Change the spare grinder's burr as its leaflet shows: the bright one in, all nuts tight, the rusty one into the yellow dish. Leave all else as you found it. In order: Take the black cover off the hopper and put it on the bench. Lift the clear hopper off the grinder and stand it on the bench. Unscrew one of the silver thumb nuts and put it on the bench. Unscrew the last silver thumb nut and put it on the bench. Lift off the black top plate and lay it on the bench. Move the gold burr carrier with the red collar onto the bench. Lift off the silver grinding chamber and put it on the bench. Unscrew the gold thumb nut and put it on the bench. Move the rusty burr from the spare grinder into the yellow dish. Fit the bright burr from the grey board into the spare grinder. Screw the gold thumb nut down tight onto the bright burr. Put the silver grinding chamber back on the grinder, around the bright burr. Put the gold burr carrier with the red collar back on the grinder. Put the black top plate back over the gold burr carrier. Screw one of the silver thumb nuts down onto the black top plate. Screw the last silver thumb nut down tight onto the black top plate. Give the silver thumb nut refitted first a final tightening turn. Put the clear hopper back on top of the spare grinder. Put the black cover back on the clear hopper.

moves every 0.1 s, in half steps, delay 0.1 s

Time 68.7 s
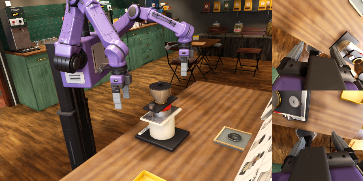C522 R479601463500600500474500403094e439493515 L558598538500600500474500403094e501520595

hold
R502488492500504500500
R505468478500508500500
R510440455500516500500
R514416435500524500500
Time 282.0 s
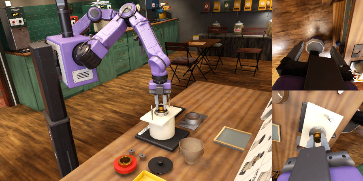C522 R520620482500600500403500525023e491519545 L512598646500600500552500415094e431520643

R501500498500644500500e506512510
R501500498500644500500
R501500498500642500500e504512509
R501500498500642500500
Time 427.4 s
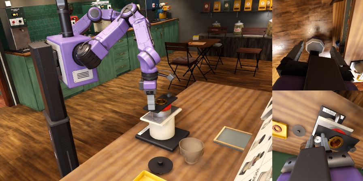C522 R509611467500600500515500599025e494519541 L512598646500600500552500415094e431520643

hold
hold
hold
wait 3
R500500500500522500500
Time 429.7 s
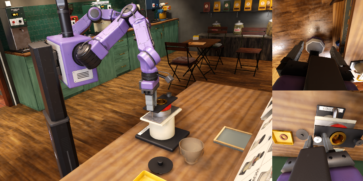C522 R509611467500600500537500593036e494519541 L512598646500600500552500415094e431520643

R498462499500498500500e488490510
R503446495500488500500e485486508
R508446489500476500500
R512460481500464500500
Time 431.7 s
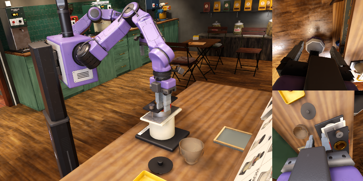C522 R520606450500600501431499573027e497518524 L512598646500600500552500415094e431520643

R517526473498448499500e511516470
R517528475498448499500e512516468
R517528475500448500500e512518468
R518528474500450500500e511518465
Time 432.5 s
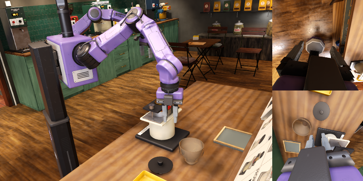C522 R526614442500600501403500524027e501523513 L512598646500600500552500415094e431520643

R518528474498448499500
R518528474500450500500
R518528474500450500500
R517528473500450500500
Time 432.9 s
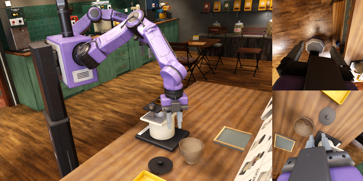C522 R529619437500600500400500495027e502525507 L512598646500600500552500415094e431520643

R518528474499448497497e505524469
R517528473499448497500
R517528473500448500500
R516528474500450500500
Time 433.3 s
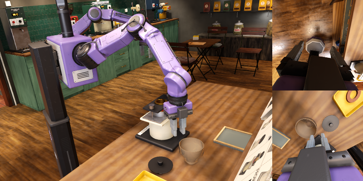C522 R532624433500600500406500467024e502529502 L512598646500600500552500415094e431520643

R518528474500450500500
R518528474498450499500
R517528473498450499500
R516526474498452499500
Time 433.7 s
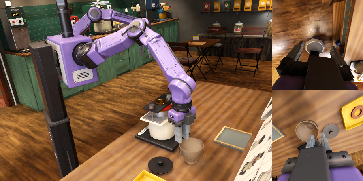C522 R535628429500600500419500442024e502533496 L512598646500600500552500415094e431520643

R514524478500456500500
R511518483500466500500
R506514488500476500500
R504508493501486498500
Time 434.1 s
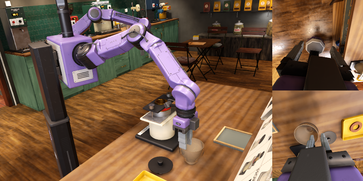C522 R537632425500600500434500425024e502537491 L512598646500600500552500415094e431520643

hold
hold
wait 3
R500498500
hold
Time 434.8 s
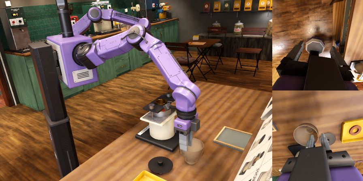C522 R537633424500600501438501422024e502538489 L512598646500600500552500415094e431520643

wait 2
R499508502
R501518503e507514504
R499532502
R500538500
R500538500
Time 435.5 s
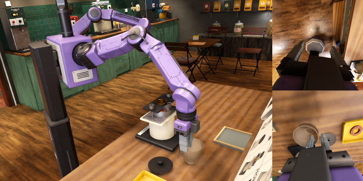C522 R537635425500600501438501422024e502540489 L512598646500600500552500415094e431520643

R500530500
R500518500
hold
hold
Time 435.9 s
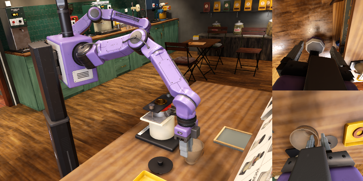C522 R537640425500600501438501422024e503543488 L512598646500600500552500415094e431520643

hold
R499500502500500500475
hold
hold
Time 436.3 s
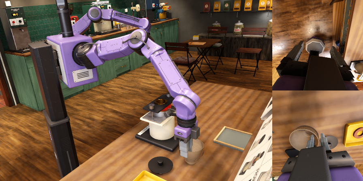C522 R537641425500600501438501422008e503543488 L512598646500600500552500415094e431520643

R500500500
R500498500
R500484500
R500470500
R500462500
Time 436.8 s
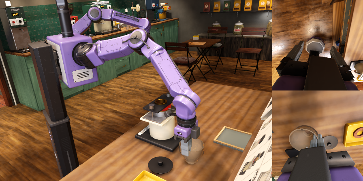C522 R537640425500600501438500422005e503543488 L512598646500600500552500415094e431520643

R499464502
hold
R499486502
hold
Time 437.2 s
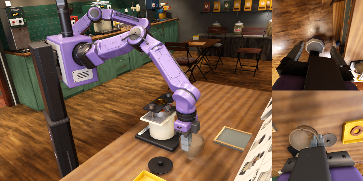C522 R537635425500600501438501422005e502540489 L512598646500600500552500415094e431520643

hold
hold
hold
R494478511
R488454523
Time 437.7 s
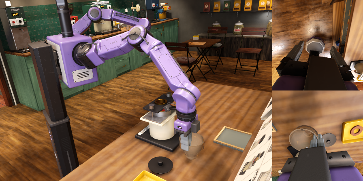C522 R537635425500600501438501422005e502539489 L512598646500600500552500415094e431520643

R480420542
R471396555e489420573
R467378564e479410584
R465370567e471412589
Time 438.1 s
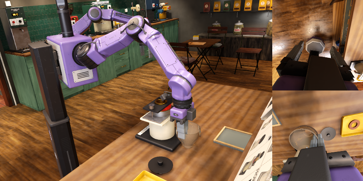C522 R534623431501600500438501422005e501530496 L512598646500600500552500415094e431520643

R466368570
R464368569
R462372573
R459378578
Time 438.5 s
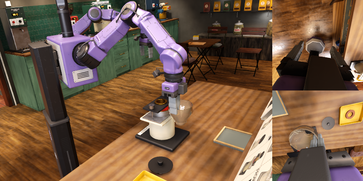C522 R529602442501600500438500422005e496516510 L512598646500600500552500415094e431520643

R451408594e443446601
R443440613
R440472620
R444488615
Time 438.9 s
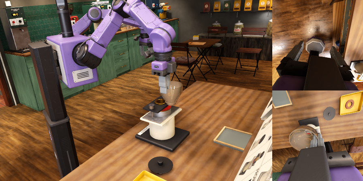C522 R521588457501600500438500422005e487506526 L512598646500600500552500415094e431520643

R454496593e451490585
R465500567
R480500539
R490502519
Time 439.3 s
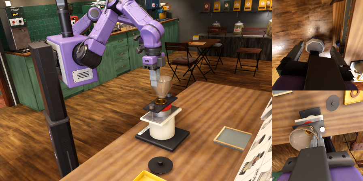C522 R514587471501600500438500422005e478504541 L512598646500600500552500415094e431520643

hold
hold
hold
hold
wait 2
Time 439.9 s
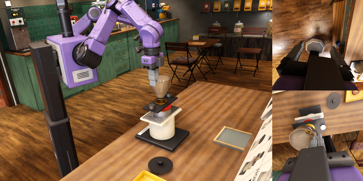C522 R513587473500600501438501422005e477504543 L512598646500600500552500415094e431520643

hold
R498516499
R498532499
R498542499
R500538500
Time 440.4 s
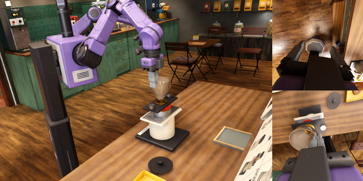C522 R513590473500600501438500422005e477504542 L512598646500600500552500415094e431520643

R500532500
R499526502
R499522502
hold
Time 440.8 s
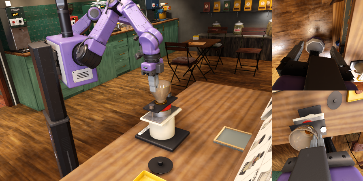C522 R513593472502600501437502422006e479504541 L511598646500600500552500415094e431520643

hold
hold
hold
hold
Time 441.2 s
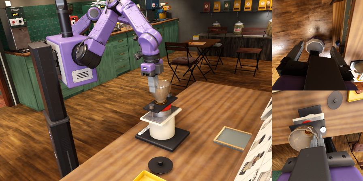C522 R512594472502600502437502422006e479504540 L511598646500600500552500415094e431520643

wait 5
R504510505
R504504505
R504502505
hold
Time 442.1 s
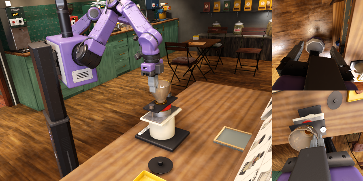C522 R513594472501600501438502422006e479504541 L511598646500600500552500415094e431520643

hold
R501506503
R499506502
hold
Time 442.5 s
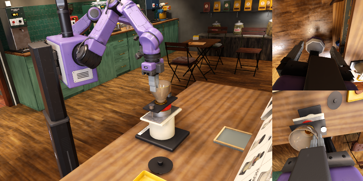C522 R513593473501600501438501422006e479505541 L511598646500600500552500415094e431520643

hold
R500506500
hold
hold
R502506501
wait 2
R500512500
R500518500e511512508
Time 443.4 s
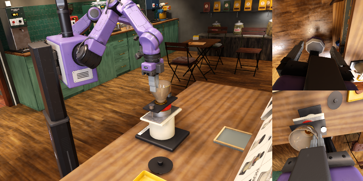C522 R513593473501600501438502422006e479504541 L511598646500600500552500415094e431520643

Re511512508
hold
R501518503
hold
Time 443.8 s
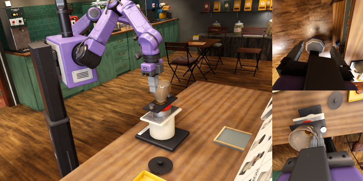C522 R513594472502600502438503422006e479505541 L511598646500600500552500415094e431520643

hold
R504510502
R505504503
R504502505
